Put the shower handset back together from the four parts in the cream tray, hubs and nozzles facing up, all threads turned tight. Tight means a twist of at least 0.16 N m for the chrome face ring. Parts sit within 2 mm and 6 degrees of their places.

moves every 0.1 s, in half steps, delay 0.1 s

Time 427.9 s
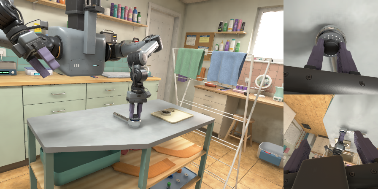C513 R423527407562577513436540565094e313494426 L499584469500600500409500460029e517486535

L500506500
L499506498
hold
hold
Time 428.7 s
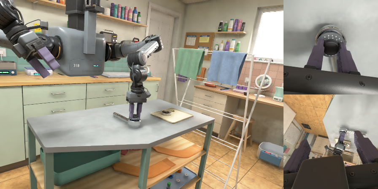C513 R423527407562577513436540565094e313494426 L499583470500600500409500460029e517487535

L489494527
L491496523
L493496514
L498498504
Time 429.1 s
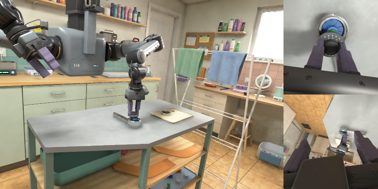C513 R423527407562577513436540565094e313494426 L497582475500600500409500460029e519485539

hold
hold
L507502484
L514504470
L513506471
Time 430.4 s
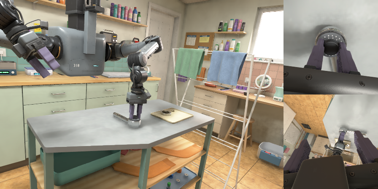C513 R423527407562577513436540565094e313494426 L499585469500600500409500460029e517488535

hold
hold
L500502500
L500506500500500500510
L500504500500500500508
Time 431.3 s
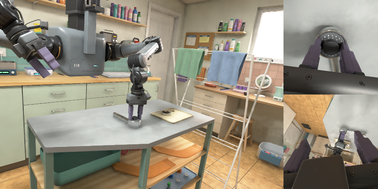C513 R423527407562577513436540565094e313494426 L499586469500600500409500460039e517488535

R501502502500498500462 L498498501
R509518514494492502500 L498480501
R520538527488486505500 L504460505500498500500
R531556544482478507500 L523454525500488500500
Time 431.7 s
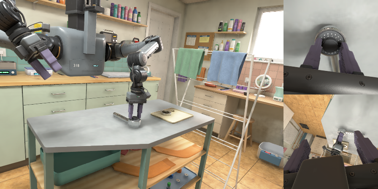C513 R424529409561578514433542561094e313495425 L499583469500600500409500459037e517487535

R537570557478472511500e574600439 L542460548500478500540e527474558
R542574566476468512500e588590443 L556476568500476500540e534482573
R546568568473466512500e587550454 L561494577500476500540e536494581
R546566571473468512500e582516461 L562504578500474500540
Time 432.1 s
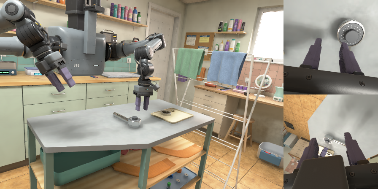C513 R433544422552585512418544537056e327512414 L509576481500600500416500446046e523482546

R547560575473468512500e589496463 L565504578501474502537
R548556577475466513500e603484464 L565504578501474502500
R547554578476466512500e617472468 L565504578500474500500
R546550581476468512500e629464476 L565504578500474500500
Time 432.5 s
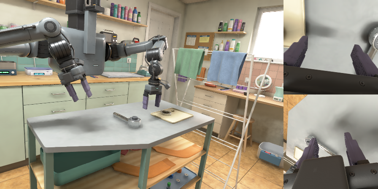C513 R443558439541591506409541506056e348512406 L523577498500600500429500430090e529483565

R548544583475468510500e644458489 L562504578500474500500
R549538584475468510500e658450506 L564504580500474500500
R547534585476468512500e665442527 L564506577500476500500
R546532587476468512500e664428551 L560514575502476499500
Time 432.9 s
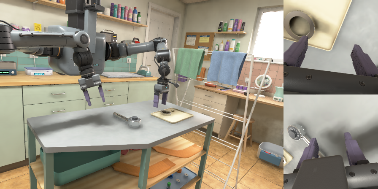C513 R454567457533594497408532476056e379503404 L537578516500600500444499417090e531485584

R550526588475468510500e663416575 L556514565502476499500
R552528587475468510500e653418597 L540526548500480500500
R550528588476468512500e637418618 L521530529500486500500
R547528585476468512500e618422639 L510520512
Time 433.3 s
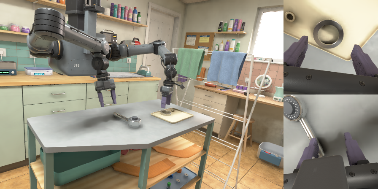C513 R465574476527595486415517449056e415486420 L547582529500600500458500409090e531489596

R546524581478470511500e594432645
R536520566484476508500e564454621
R524514545488484505500e538480580
R511506522494492502500
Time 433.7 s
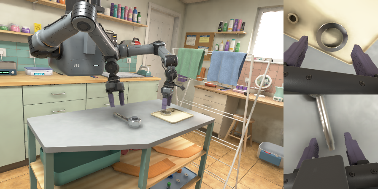C513 R474579492524594476427502432056e436472450 L548584529500600500459500409090e531490596

R504502507498496501500
hold
hold
R498520501502500499490 L500514500500492500500
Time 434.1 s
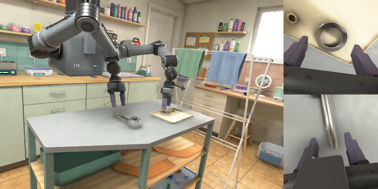C513 R475579494524594475428500430056e439472455 L548584529500600500459500409090e531490596

R499540498 L502530499500484500500
R497550500 L500536497500486500500
R498548501500498500500 L502532496499490498500
R500542500 L503530500500494500500
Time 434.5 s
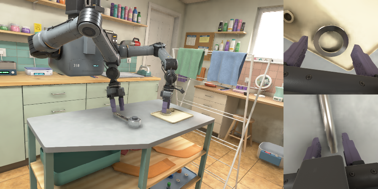C513 R475588494524594476429500430046e441476455 L548590529500600500468500405090e532493595

R500536500 L501526502500498500500
R500522500 L500516500
R500506500
hold
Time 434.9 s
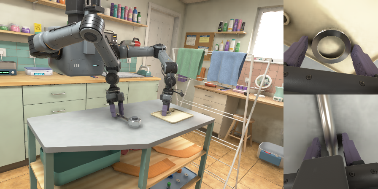C513 R475594494524594476429500430046e444482456 L548595529500600500470500405090e532495594

hold
R500500500500500500460 L500498500500500500460
R500500500500500500460 L500500500500500500460
R500500500500500500460 L500500500500500500460
R500500500500500500460
L500500500500500500460
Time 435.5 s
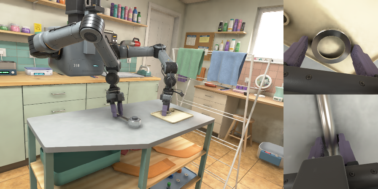C513 R475594494524594476429500430026e443482456 L548595529500600500469500405084e532495594

L500500500500500500490
L500496500500500500490
L499476498500498500490
L499452496500496500500
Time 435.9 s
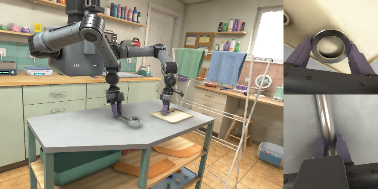C513 R475594494524594476429500430024e443482456 L548594529500600500469500405074e532495594

L490430485500488500500
L476418471500480500500e494458487
L458434449501474502500e494446461
L444458432501472502500e496458439
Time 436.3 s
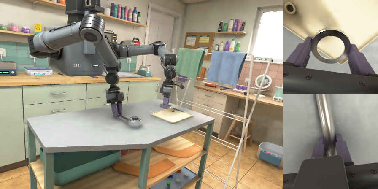C513 R475594494524594476429500430024e444482456 L546580525501600499478500402074e531489594

L435482424501474502500e498478429
L432494418500476500500
L431500417500476500500e492488415
L430500415498476501500e485480416
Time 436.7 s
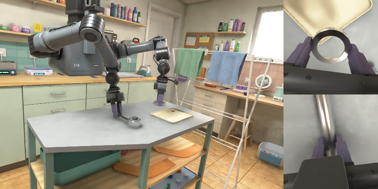C513 R475594494524594476429500429024e444482456 L532574509500600500498500400074e531483579

L431498417498476501500e481486414
L432500418500476500500e479498416
L432502418500476500500e475504414
L432500418498476501500
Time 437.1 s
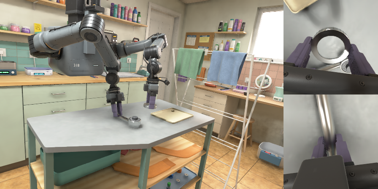C513 R475594494524594476429500430024e444482456 L517574491500600500517500401074e527480559

L435506422498476501500
L440514428500478500500
L455524446500482500500
L474528469499486498500
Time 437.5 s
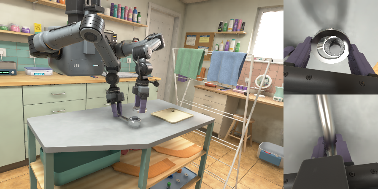C513 R475594494524594476429500429024e444482456 L503576473500600500535500406074e520483541

L490518488
hold
hold
hold
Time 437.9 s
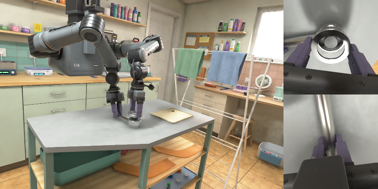C513 R475594494524594476429500430024e444482456 L499580469501600500541500409074e518487536

L500500500
hold
L500504500
L500510500
L500512500
L500512500
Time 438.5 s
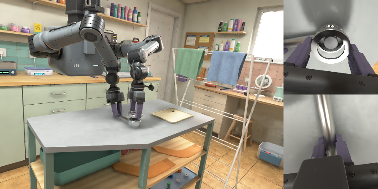C513 R475594494524594476429500430024e444482456 L499581469501600500540500409074e518487536

L500512500
L500512500
L501510502
L501510502
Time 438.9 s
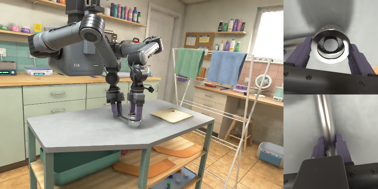C513 R475594494524594476429500430024e444482456 L499584469500600500540500409074e518489535

L500512500
L500512500
L500510500
L500506500
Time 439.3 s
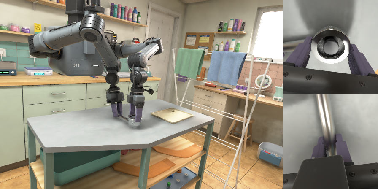C513 R475594494524594476429500429024e444482456 L499586469501600500540500409074e518490535

hold
hold
L502504499498544501500e493486495
L502504499500588500500
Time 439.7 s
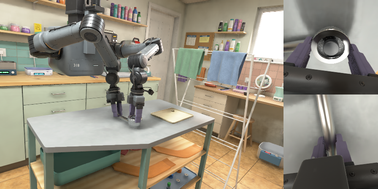C513 R475594494524594476429500429024e444482456 L499587469500600500536500407074e518491535

L500504500499604498500
L500504500500606500500
L500504500500606500500e484470493
L499504498499606498500
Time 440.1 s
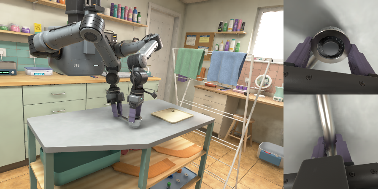C513 R475594494524594476429500430024e444482456 L499587469500600500460500408074e516485534

L499504498500606500500
L499504498500606500500
L499504498499606498500
L499504498500608500500
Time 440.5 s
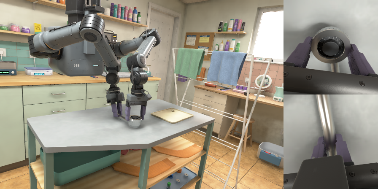C513 R475594493524594476429500430024e443482456 L499587469500600500406500465074e512479532

L499504498500606500500e491488495
L499504498500606500500e502504499
L499504498500606500500
L497504500498606501500e499500498
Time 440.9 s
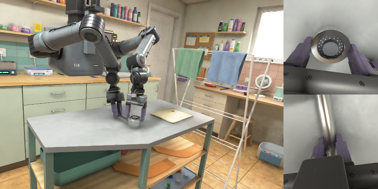C513 R475594493524594476429500430024e444482456 L499587469500600500410500543074e511476532

L497504500500608500500e504506502
L497504500500608500500e500502500
L497502500500606500500e500500500
L497502500500598500500
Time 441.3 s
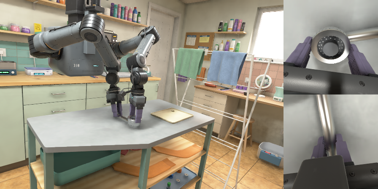C513 R475594494524594476429500430024e444482456 L499587469500600500469500595074e510476531

L499502498500562500500
hold
hold
L498502501
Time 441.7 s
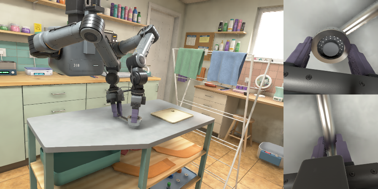C513 R475594494524594476429500430024e444482456 L499587469500600500506500600074e509474531

hold
L498502501500500500510
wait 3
L500502500
hold
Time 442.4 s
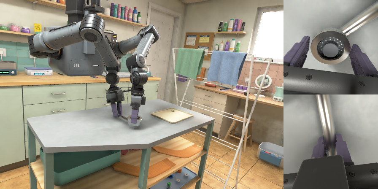C513 R475594494524594476429500430024e444482456 L499587469500600500506500600084e509475531

L502500499500494500500
L500500500500456500500
L500500500500414500500
L500500500500396500500
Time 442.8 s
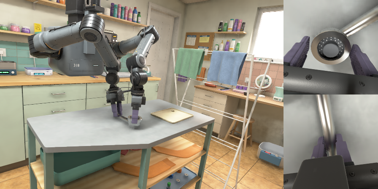C513 R475594494524594476429500430024e444482456 L499587469500600500492500600084e510476531

L500500500500392500500
L500500500500392500500
L500500500500394500500
L500500500500394500500
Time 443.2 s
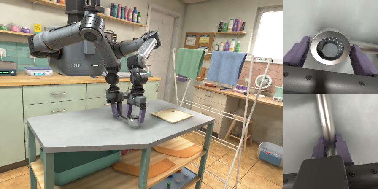C513 R475594494524594476429500430024e444482456 L499587469500600500422500562084e515483533

L502500499500394500500
L500500500500394500500
L500500500500392500500
L500502500500394500500e505514503
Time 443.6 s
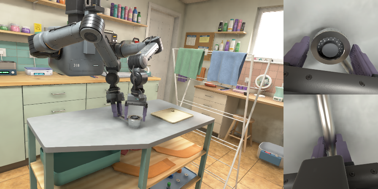C513 R475594494524594476429500430024e444482456 L499587469500600500401500486084e518489535

L500502500500394500500e499498498
L500500500500392500500e499498498
L500500500500394500500e499498498
L500500500500394500500
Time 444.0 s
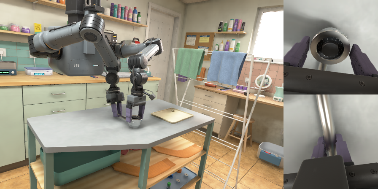C513 R475594494524594476429500430024e444482456 L499587469500600500443500418084e518491535

L500498500500394500500e500502500
L501500502501392502500e500500500
L500500500500392500500e497496497
L500502500500394500500e500500500
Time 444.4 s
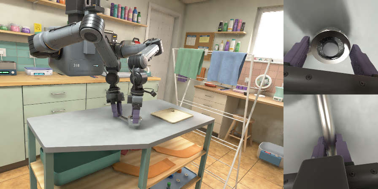C513 R475594494524594476429500430024e444482456 L499587469500600500521500402084e519492535

L500500500500394500500e497498497
L500500500500392500500e500502500
L500498500500398500500e498492501
L500500500501424502500
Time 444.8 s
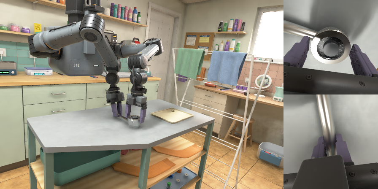C513 R475594494524594476429500430024e444482456 L499587469501600500586499449084e518492535

L499500498500450500500
L500502500498462501500e504502505
L501500502500466500500
L500498500500466500500e499496498
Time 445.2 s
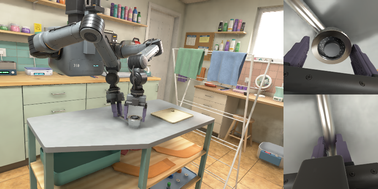C513 R475594494524594476429500429024e444482456 L499587469500600500600500493084e519492535

L499500498500468500500e497488500
L500500500500480500500
hold
hold
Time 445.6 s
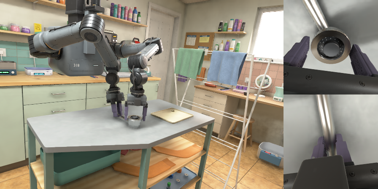C513 R475594494524594476429500430024e444482456 L499587469500600500599500515084e518490535

L500500500500500500460
L500500500500500500460
L500500500500500500460
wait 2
L500500500500500500460
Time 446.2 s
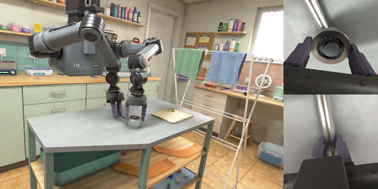C513 R475594494524594476429500430024e444482456 L499587469500600500599500515074e518490535

L500500500500508500490
L500500500500544500490
L500500500500582500490
L500500500500600500500e488470495
